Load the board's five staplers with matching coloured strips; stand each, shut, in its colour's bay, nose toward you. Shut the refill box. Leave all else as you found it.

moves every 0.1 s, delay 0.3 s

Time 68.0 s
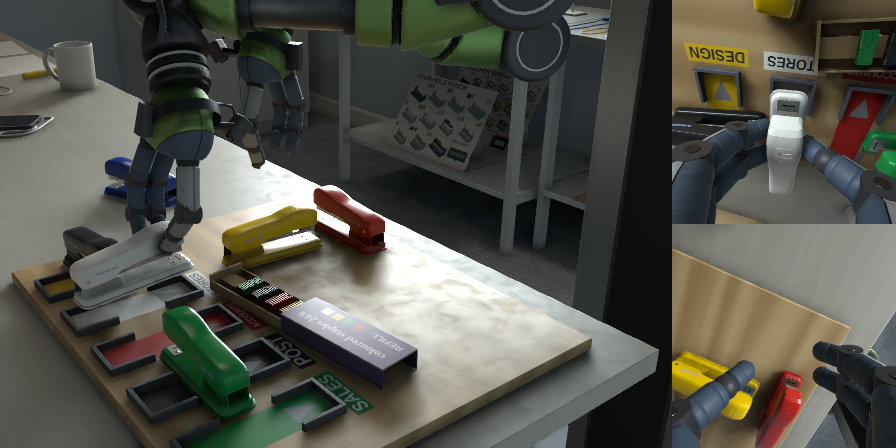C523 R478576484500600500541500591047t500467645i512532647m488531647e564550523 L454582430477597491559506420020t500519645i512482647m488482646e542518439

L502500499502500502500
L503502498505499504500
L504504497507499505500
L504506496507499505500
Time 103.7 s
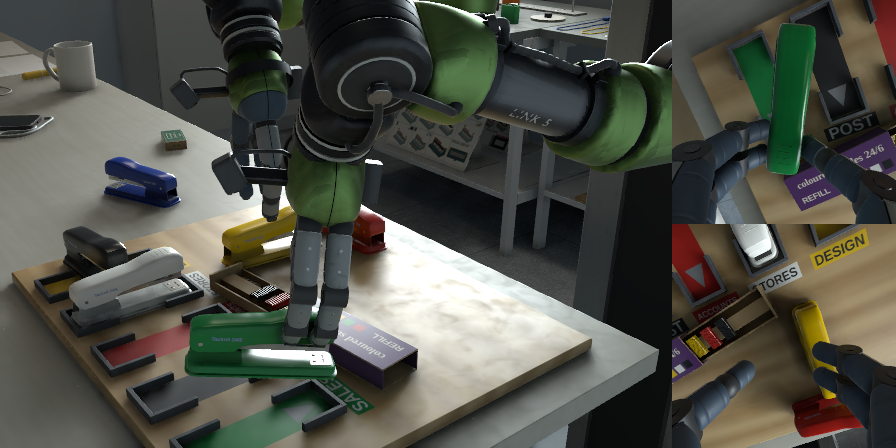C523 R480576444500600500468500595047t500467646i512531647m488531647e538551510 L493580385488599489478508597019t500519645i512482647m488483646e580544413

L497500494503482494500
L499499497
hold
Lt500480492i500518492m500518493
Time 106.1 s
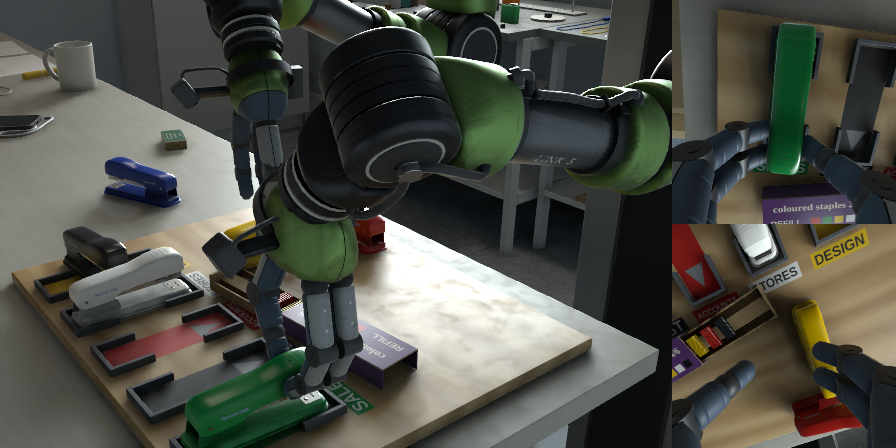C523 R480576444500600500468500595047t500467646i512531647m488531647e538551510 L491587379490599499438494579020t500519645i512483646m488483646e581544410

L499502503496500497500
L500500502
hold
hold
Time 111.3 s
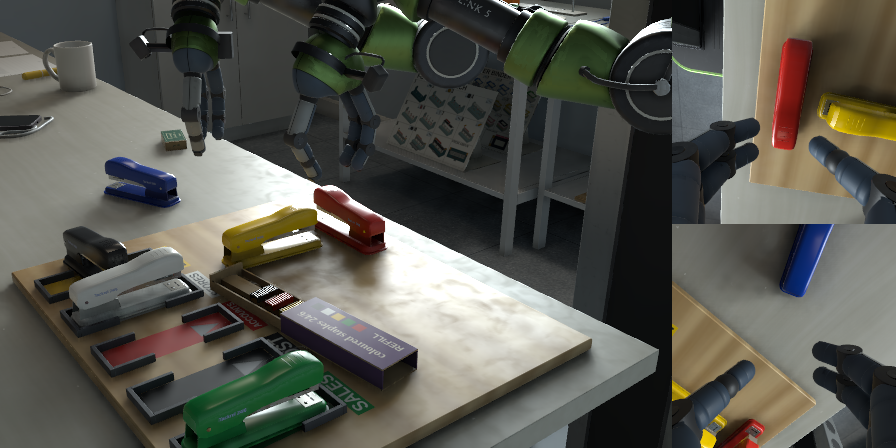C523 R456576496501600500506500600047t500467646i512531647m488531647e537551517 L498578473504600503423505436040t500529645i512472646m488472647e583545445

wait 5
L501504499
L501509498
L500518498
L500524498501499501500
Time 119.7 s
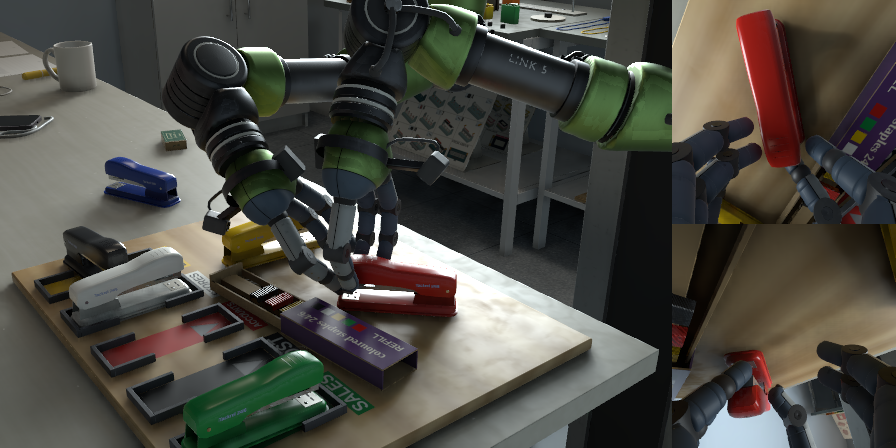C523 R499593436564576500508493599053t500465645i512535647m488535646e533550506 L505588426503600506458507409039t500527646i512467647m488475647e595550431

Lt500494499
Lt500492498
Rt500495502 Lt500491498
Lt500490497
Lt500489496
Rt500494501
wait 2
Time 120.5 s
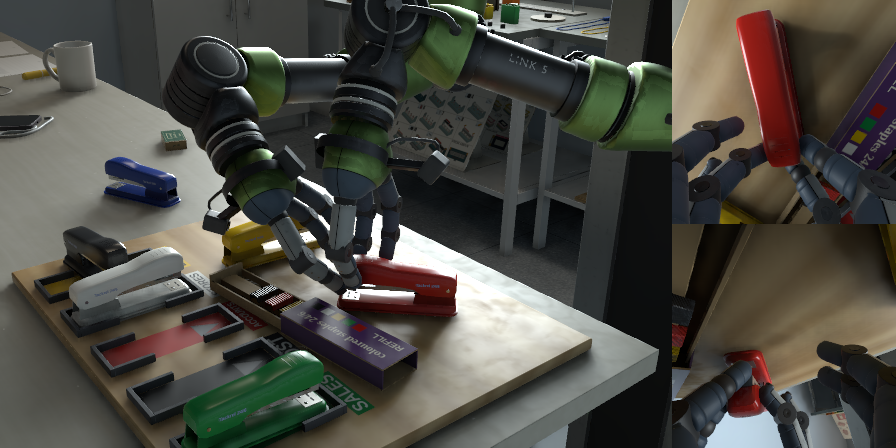C523 R499593436564576500508493599054t500464646i512535647m488535646e533550506 L505588425503600506458507409031t500519646i512459647m488483649e595550431

R503504500t500493501 L502496500500500501500
R502504500 L504491500500500502500
L507483500501500504500
Rt500494500 L510476499501500506500
L515471498501500508500
L520469498501500509500
Rt500497500 L525471497501500509500
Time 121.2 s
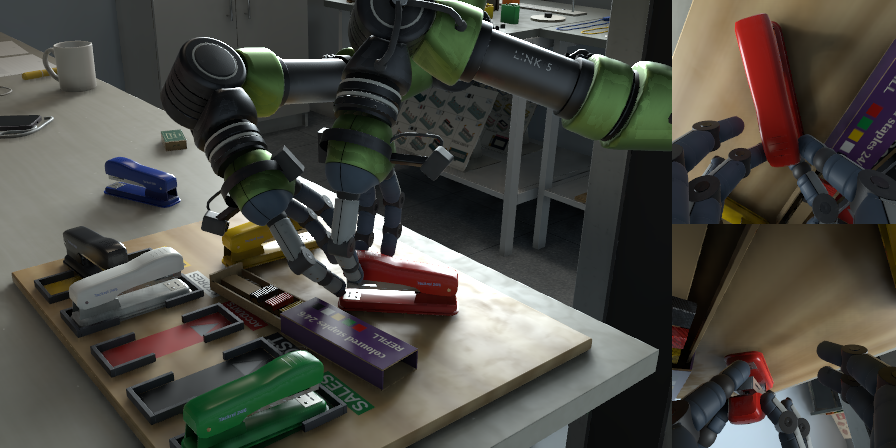C523 R499593436565576500508493599056t500462646i512535647m488535646e533550506 L506586425501600506458506409031t500519646i512459647m488483649e596550431

Rt500498500 L529473496501500510500
Rt500499500 L533477495501500510500
L536481495502501510500
Rt500500501 L538487494502501509500
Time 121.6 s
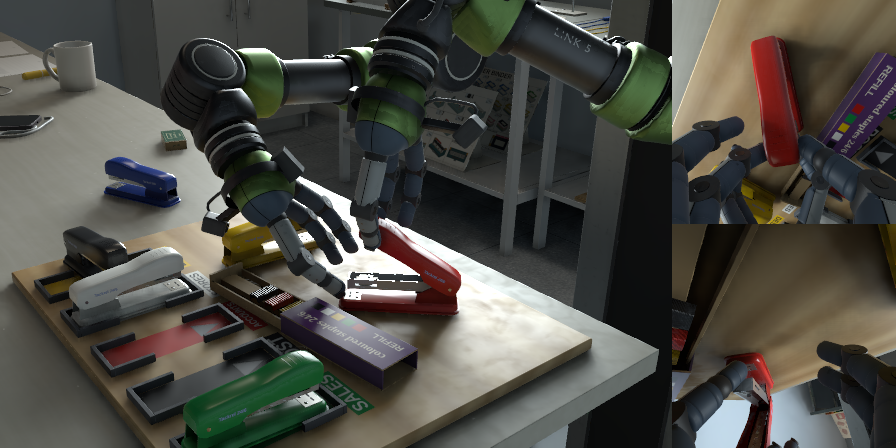C523 R499593436565576500508493599057t500461646i512535647m488535646e532550506 L510578425493599507458504409030t500519646i512459647m488483649e604551430

L540492494502500509500
Rt500501501 L540497494501500509500
Rt500502500 L540502494501500509500
Rt500502500 L539508494501500510500
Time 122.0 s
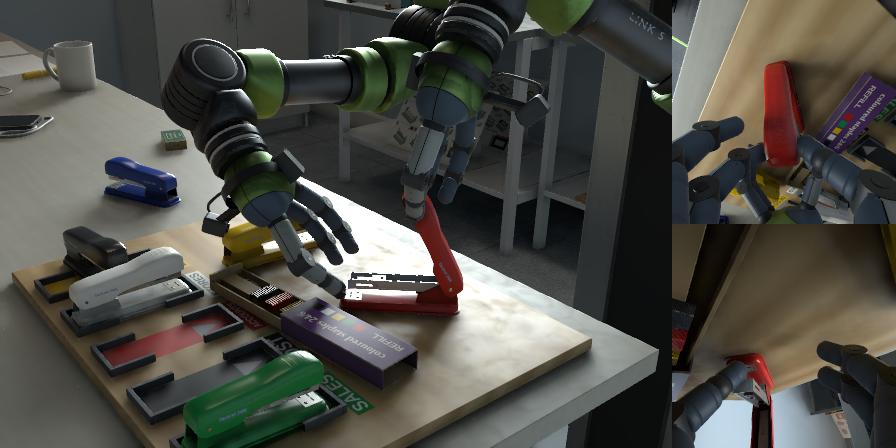C523 R499593436565576501508493599058t500460645i512535647m488535646e532550506 L522569423480597510457500410030t500518645i512459647m488482649e619552429

Rt500502500 L538513495501500509500
L532514496501500508500
L524514497501500506500
Rt500501500 L513510498
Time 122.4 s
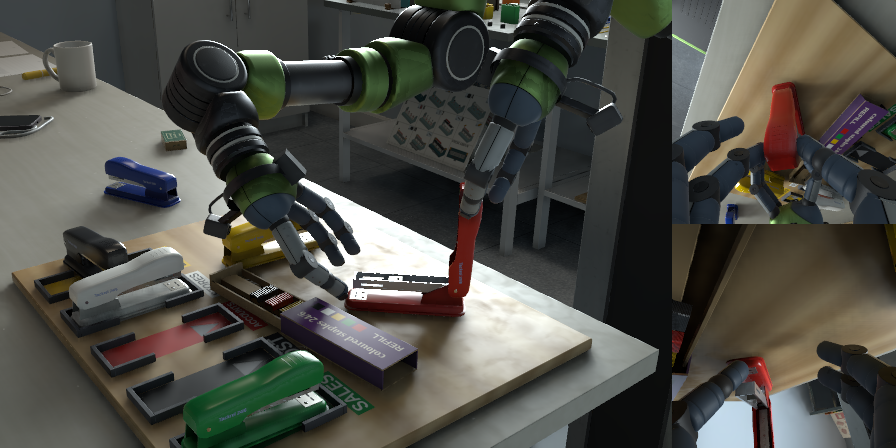C523 R500594436565576501507492599056t500462646i512535647m488535646e532550506 L534569421469594511457497410030t500517645i512459647m488482649e639548429

hold
hold
hold
hold
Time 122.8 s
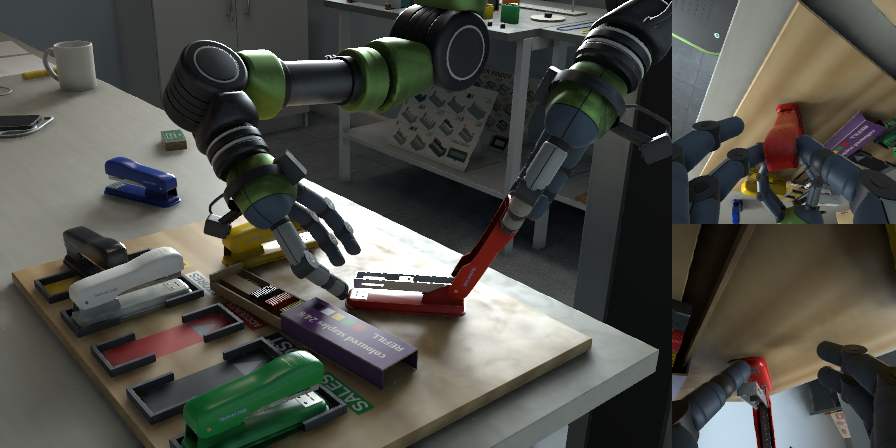C523 R500594436565576502507492599055t500463646i512535647m488535646e532550506 L543572420462592512458494410029t500517645i512459647m488482649e655542429

R496494502t500509500i500491500m500492500
R491488501500498501500t500512500i500488500m500488500
R483480498499491507500t500513500i500488500m500488500
R479476493498483513500t500513500i500487500m500488500
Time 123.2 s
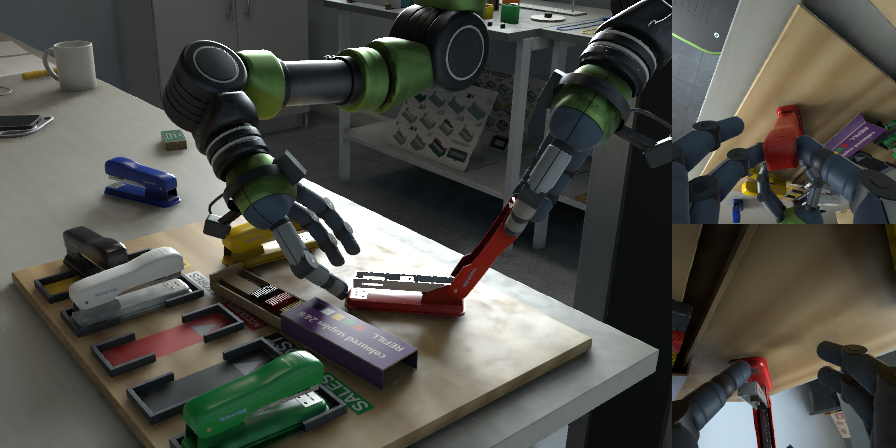C523 R499594436565576502507492599054t500464646i512535647m488535646e532550506 L543573420461591512458494410029t500517645i512459647m488481649e656542430

R481479487495474521500t500513500i500487500m500488500
R487485483493467526500t500509500i500488500m500488500
R491490481490463528500t500506500i500494500m500495500
R493492480487462528500t500504500i500496500m500495500 L501502501
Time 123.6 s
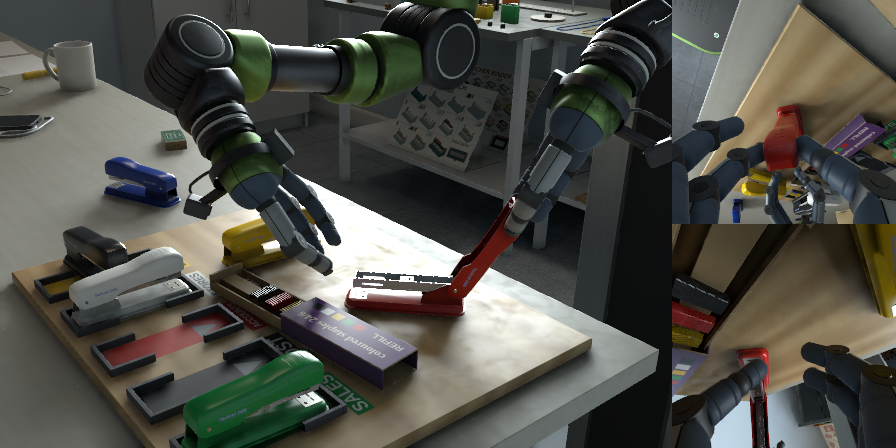C523 R494588435557582507496493600024t500479646i512520647m488521647e529549503 L543573420461591512458494410029t500517645i512459647m488481649e656542430

R493492481484463525500t500505498i500496498m500497499
R493493483483466522500t500501500i500498500m500497500
R495495487485472517500
R496496491489480513500
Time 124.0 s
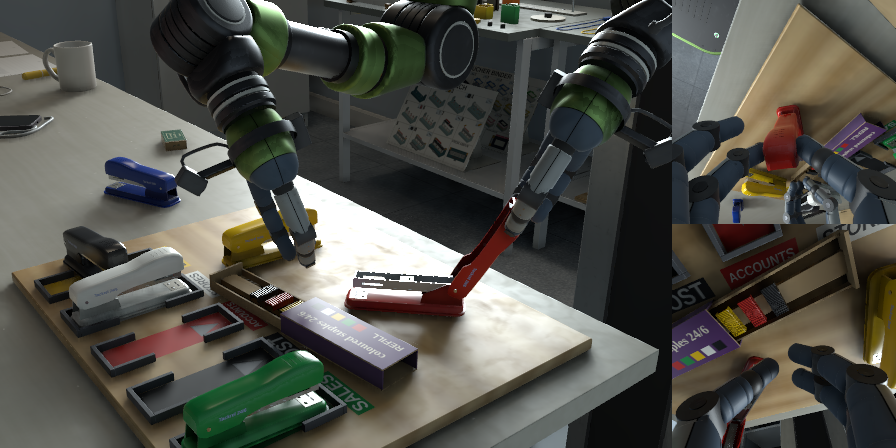C523 R490585428524596514457498590007t500488646i512512647m488513647e528547498 L543573420461591512458494410029t500517645i512459647m488481649e656542430

R498498495493488507500
hold
hold
hold
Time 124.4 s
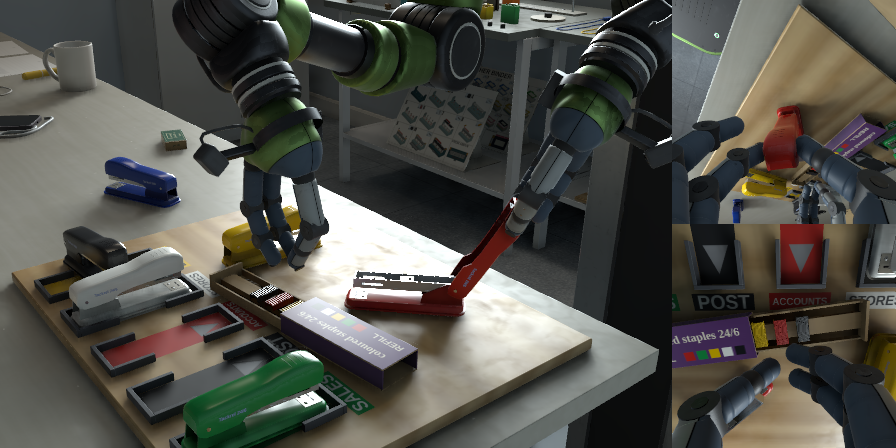C523 R487583424502600502432500573005t500488646i512510647m488511647e530548498 L543573420461591512458494410029t500517645i512459647m488481649e657542430

hold
hold
hold
R500500502
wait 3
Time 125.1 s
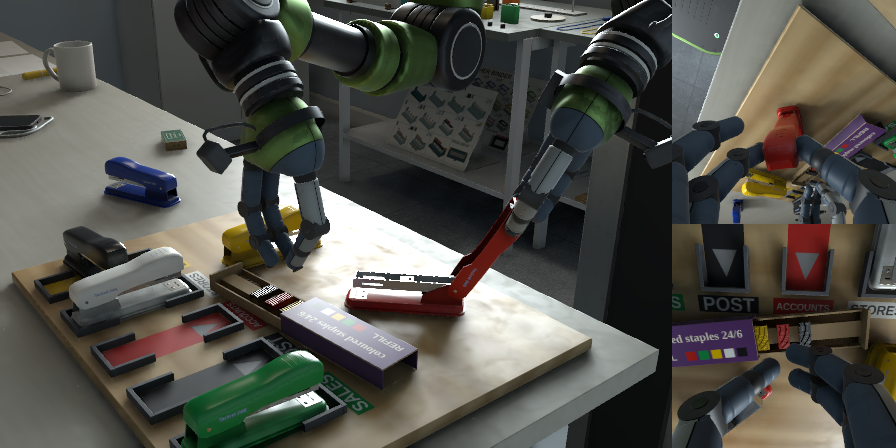C523 R487583423501600500430501571005t500488646i512510647m488510647e530548498 L543573420461591512458494410029t500517645i512459647m488481649e656542430

R499503500
R497507498500500501500
R495513496
R494516495
R495517496
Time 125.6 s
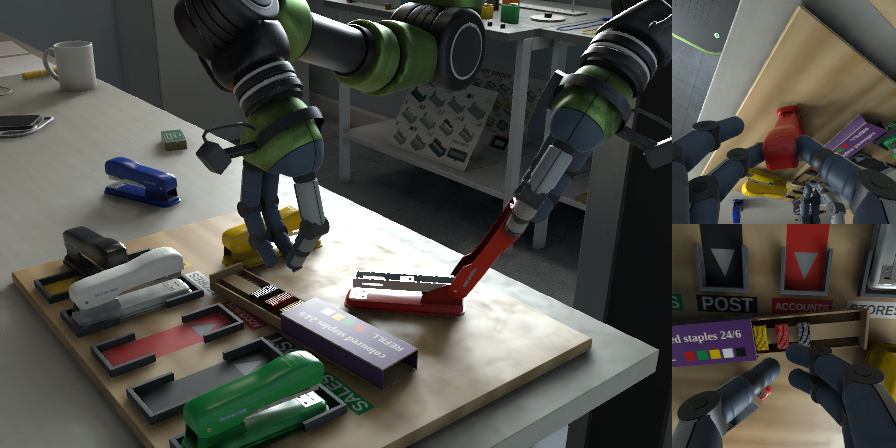C523 R487583423501600500430501571005t500488646i512510647m488510647e530548498 L543573420461591512458494410029t500517645i512459647m488481649e656542430

R497515498
R499511500
R500508501
R500505501
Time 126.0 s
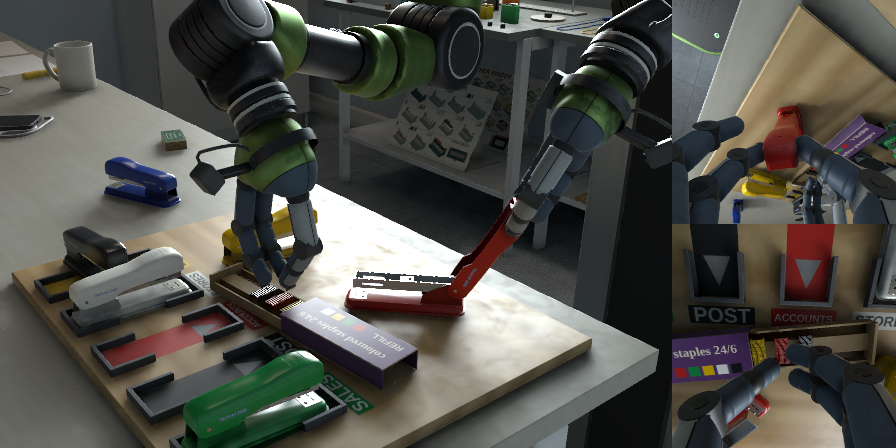C523 R485588422500600500430500571005t500488646i512510647m488510647e529548497 L543573420461591512458494410029t500517645i512459647m488481649e657542430

hold
hold
hold
Rt500505500i500495500m500496500
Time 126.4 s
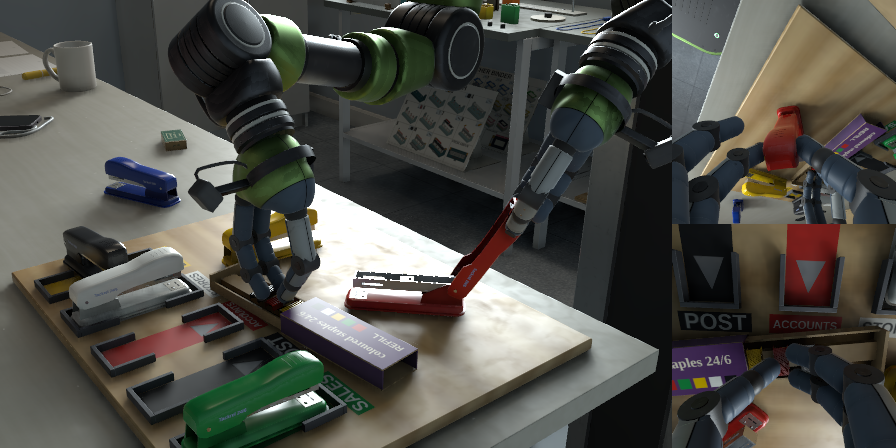C523 R485592422500600500430500571005t500488646i512510647m488510647e529548498 L543573420461591512458494410029t500517645i512459647m488481649e657542430

Rt500506500i500494500m500495500
Rt500501500i500497500m500495500
Rt500504498i500496498m500497499
R501500500t500507497i500494497m500495498
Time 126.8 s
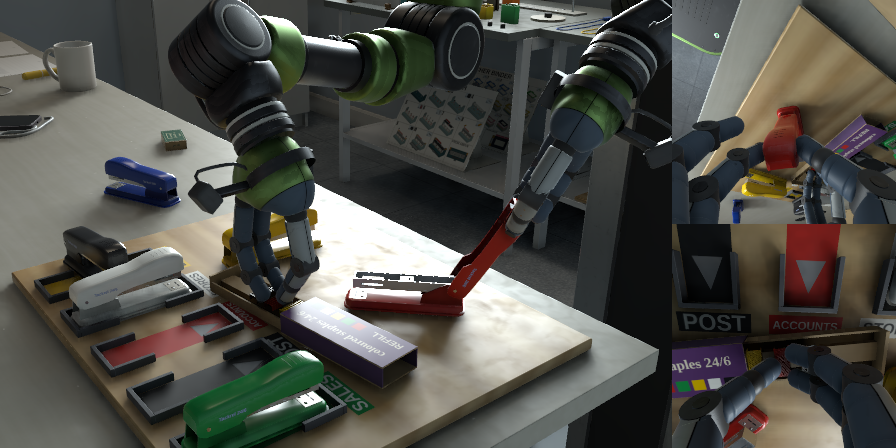C523 R485592422500600500430500571004t500489646i512510647m488510647e529548498 L543573420461591512458494410029t500517645i512459647m488481649e656542430

R502495500500501500500t500509496i500493497m500494497
R504488501500503500500t500510496i500492497
R512482503498512499500m500493497
R521478505496522498500
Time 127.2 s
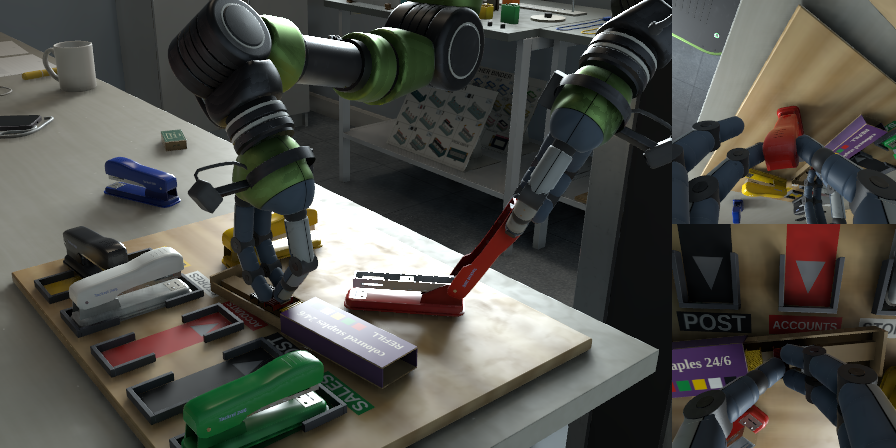C523 R485592421500600500430500571000t500492646i512506647m488506647e529548497 L543573420461591512458494410029t500517645i512459647m488481649e656542430

R532480508494532497500
R538483509493539497500
R542486510492542497500
R542488510492543498500
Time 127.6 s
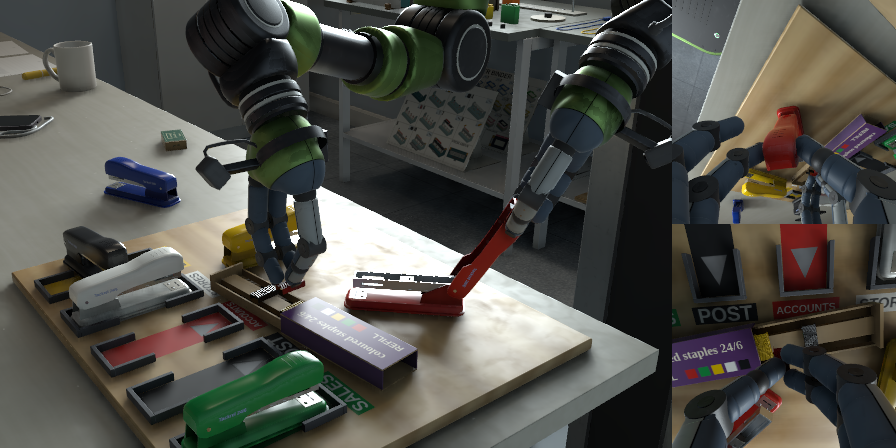C523 R489586422501600498442502581000t500493646i512506647m488506647e532549500 L543573420461591512458494410029t500517645i512459647m488481649e657542430

R540493509492541498500
R536499508492537499500
R525506506494526500500
R515511504496515500500
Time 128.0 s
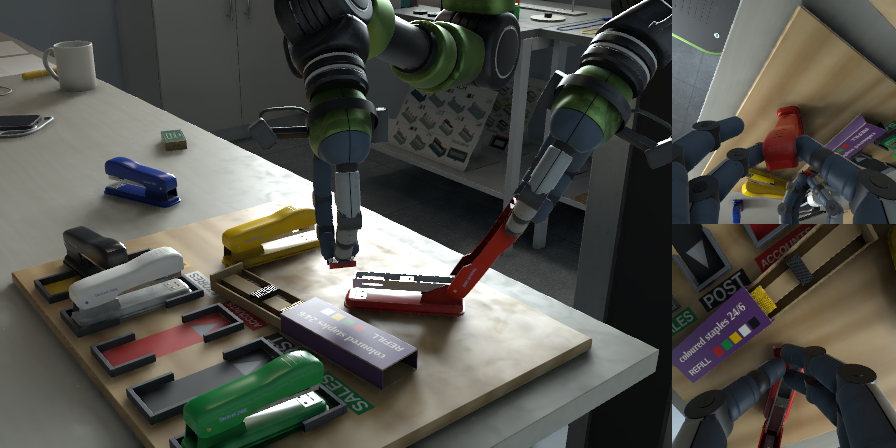C523 R500582425501600490480510597000t500493646i512506647m488506647e545552514 L543573420461591512458494410029t500517645i512459647m488481649e656542430

R506510502
hold
hold
R500501500
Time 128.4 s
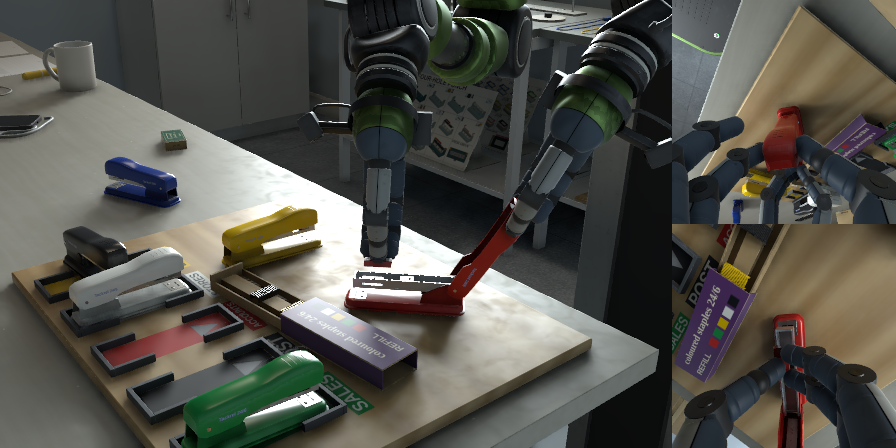C523 R510584427497599483514517597000t500493646i512506647m488506647e553551527 L543573420461591512458494410029t500517645i512459647m488481649e656542430

hold
hold
hold
hold
R500500500
